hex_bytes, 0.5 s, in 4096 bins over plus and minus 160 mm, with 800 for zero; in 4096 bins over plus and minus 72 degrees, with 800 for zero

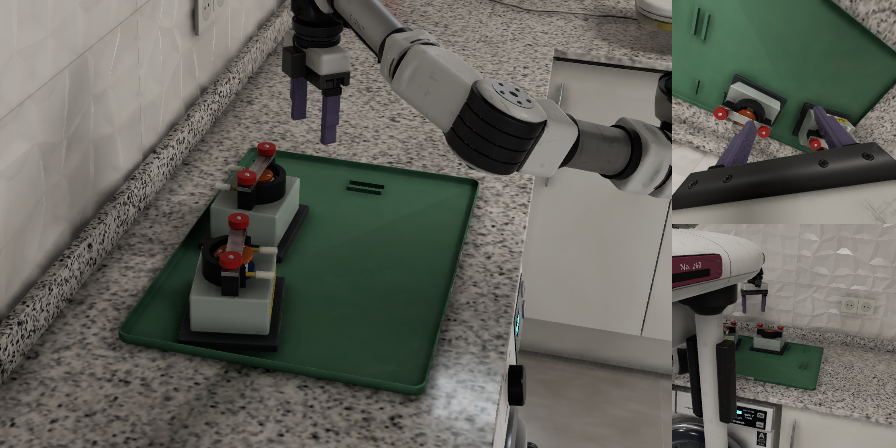R 1 637 1446, 0 100 0, 48 0 -88, 80. Base. Camera 1762, 2 48 88, 100 -5 0

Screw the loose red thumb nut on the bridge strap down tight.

85384F7EA80080080046A800800800
